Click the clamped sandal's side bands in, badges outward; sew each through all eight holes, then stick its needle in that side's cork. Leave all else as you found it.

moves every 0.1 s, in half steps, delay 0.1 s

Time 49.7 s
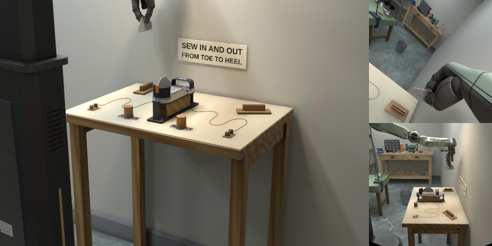C519 R463573772502600509413498548000t519547647i530563649m507564649r487552567e463502676

R503502495500506500500
R504504484500512500500
R504508477500516500500
R504506477500516500500
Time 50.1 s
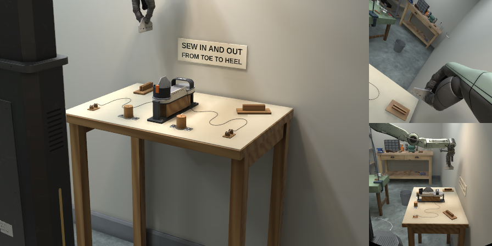C519 R464574770503600509415498552000t519547647i530563649m507564649r487552567e462509673

R504508472500518500500
R506510469500524500500
R507514463500530500500
R507512458500534500500
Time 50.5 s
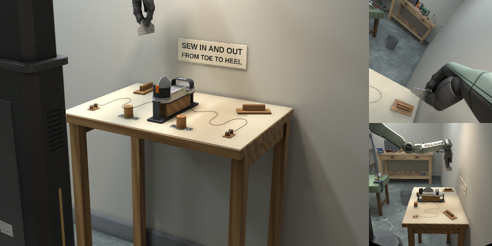C519 R465575764504600508424498565000t519547647i530563649m507564649r487552567e460525663

R509514455500534500500
R508514456500534500500
R508514456498536499500
R510514457498536499500
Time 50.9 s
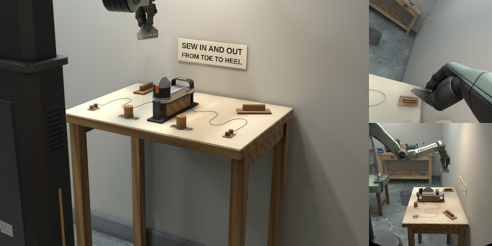C519 R467578755506600508443497582000t519547647i530563649m507564649r487552567e455540650

R509514459500534500500
R511512460500534500500
R513512459498534499500
R514512462498534499500
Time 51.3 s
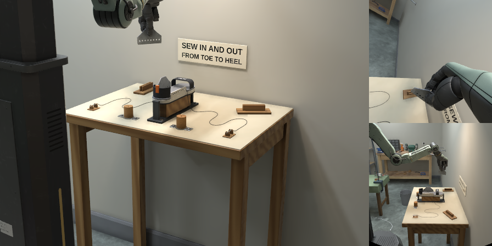C519 R469581746507600506465497594000t519547647i530563649m507564649r487552567e451549638

R513512464500536500500
R513512464500536500500
R515512465498534499500
R516510467498534499500t501520493i497488496m500492496
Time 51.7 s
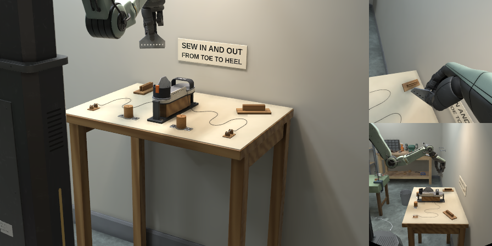C519 R472583738508600503492497600000t519547647i530563649m507564649r487552567e447555629

R516510467501536498500
R517510468501536498500
R516508470498534499500
R516508470498534499500
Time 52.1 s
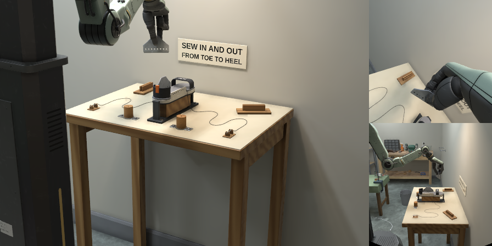C519 R476586730509600501519497598000t519547648i530562650m508564649r487552567e443558621

R516510470498536499500
R515510472500536500500
R517508473500534500500
R517508473498534499500
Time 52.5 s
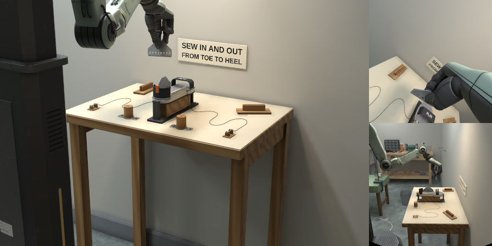C519 R480588723509600498548497588000t518547648i530562650m508564649r487552567e441559618

R517508473498536499500
R517508473498536499500
R516508475500534500500
R517508473500534500500
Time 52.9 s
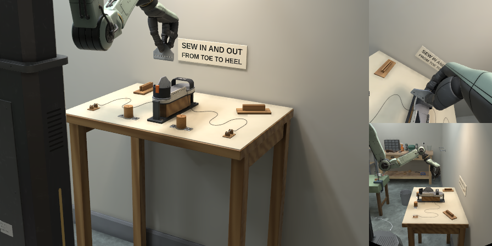C519 R484590717508600496570498572000t518547648i530562650m508564649r487552567e440560616

R517508473498536499500
R517508473498536499500
R517506473498534499500
R518506471498534499500
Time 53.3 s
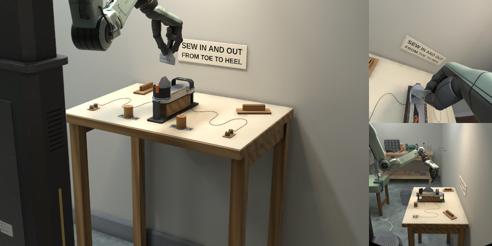C519 R488591711506600494585498553000t518547648i530562650m508564649r487552567e439560616

R520508472500536500500
R520508472500536500500
R518508471498534499500t503520492
R518510471498534499500
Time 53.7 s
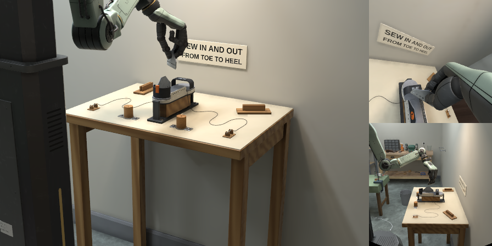C519 R492593704504600493597498525000t518547648i530562650m508564649r487552567e440560617

R517512473498536499500
R514512475500536500500
R510514478500534500500
R508518482498534499500
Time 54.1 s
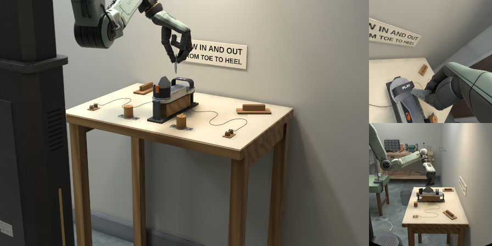C519 R496596698502600492600498498000t519547648i530562650m508564649r487552567e441559619

R503520486498536499500
R502520488500536500500
R501520489500534500500
R501520489499532502500
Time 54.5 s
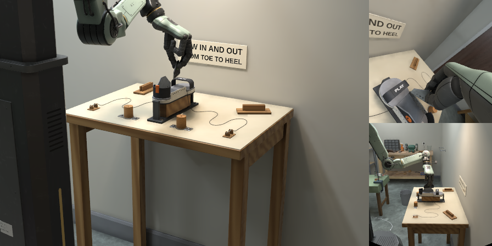C519 R497600695500600491596497471000t519547648i530562650m508564649r487552567e442557623

R501518489499528502500
R500510496498516499500
hold
R500498500500500500500
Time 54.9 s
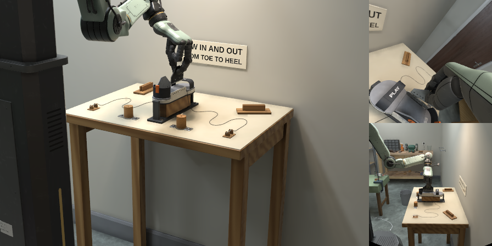C519 R497604693498600491588497453000t519547648i530562650m508564649r487552567e444556627

hold
hold
hold
hold
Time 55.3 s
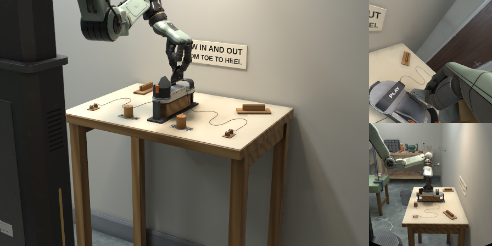C519 R497604693498600491588497452000t519547648i530562650m508564649r487552567e444556627

hold
R495508502499504493500
R490518501498506483500
R489522503497508480500
R489522503496508482500
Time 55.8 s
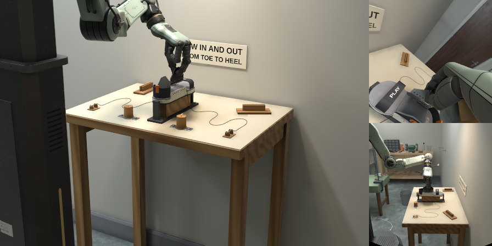C519 R497606693504599490586491450000t519547648i530562650m508564649r487552567e443556627

R495520502500504488500
R500518500500502496500
R505514496
R506508497
